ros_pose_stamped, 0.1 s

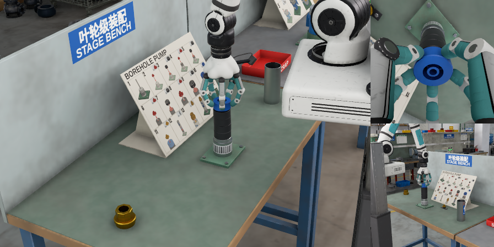R 389 -98 195, 0 0 -100, 35 94 0, 48, tips 0 -32 146, 32 -11 146, 20 27 146, -18 25 146, -29 -10 146. Base. Camera 14 1334 951, 28 -82 -49, -95 -30 -5
pose: {position: {x: 0.3886, y: -0.0980, z: 0.1945}, orientation: {x: 0.176, y: 0.984, z: 0.001, w: 0.000}}
gripper: {position: 0.0480}
thumb: {thumb_x: 0.0000, thumb_y: -0.0318, thumb_z: 0.1459}
index: {index_x: 0.0316, index_y: -0.0106, index_z: 0.1460}
middle: {middle_x: 0.0196, middle_y: 0.0265, middle_z: 0.1460}
ring: {ring_x: -0.0183, ring_y: 0.0253, ring_z: 0.1462}
little: {little_x: -0.0290, little_y: -0.0095, little_z: 0.1464}
base: {forward: 0.0000, left: 0.0000, turn_left: 0.000}

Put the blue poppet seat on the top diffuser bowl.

pose: {position: {x: 0.3888, y: -0.0972, z: 0.1888}, orientation: {x: 0.176, y: 0.984, z: 0.001, w: 0.001}}
gripper: {position: 0.0334}
thumb: {thumb_x: 0.0000, thumb_y: -0.0231, thumb_z: 0.1426}
index: {index_x: 0.0167, index_y: -0.0049, index_z: 0.1393}
middle: {middle_x: 0.0115, middle_y: 0.0137, middle_z: 0.1400}
ring: {ring_x: -0.0092, ring_y: 0.0136, ring_z: 0.1402}
little: {little_x: -0.0143, little_y: -0.0045, little_z: 0.1399}
base: {forward: 0.0000, left: -0.0001, turn_left: 0.000}
